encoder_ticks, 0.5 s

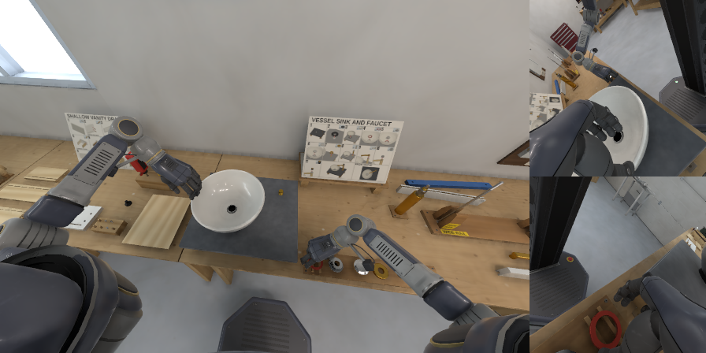R joints 68 44 -107 82 84 -72 -97, 333 -163 806, 0 0 -100, -39 92 0, 69, tips 15 5 124, 24 88 125, 7 89 125, -10 41 66, -21 39 59. L joints 69 71 -75 80 106 -102 -88, 417 321 1053, 0 0 -100, 21 98 0, 45, tips 15 -17 124, 21 -76 125, 4 -77 125, -13 -77 122, -27 -79 109. Torso joints 681. Base. Camera 110 11 1539, 65 8 -76, 13 -99 0
2819,2553,825,2981,3000,1226,950,69,15,5,124,24,88,125,7,89,125,-10,41,66,-21,39,59,2828,2852,1198,2955,3249,885,1046,45,15,-17,124,21,-76,125,4,-77,125,-13,-77,122,-27,-79,109,681,0,0,2048

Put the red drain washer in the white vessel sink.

2817,2555,830,2978,3003,1223,947,69,15,5,124,24,89,125,7,89,125,-10,41,66,-21,39,59,2828,2852,1198,2955,3249,885,1046,45,15,-17,124,21,-77,125,5,-77,125,-13,-78,121,-27,-79,109,681,0,0,2048
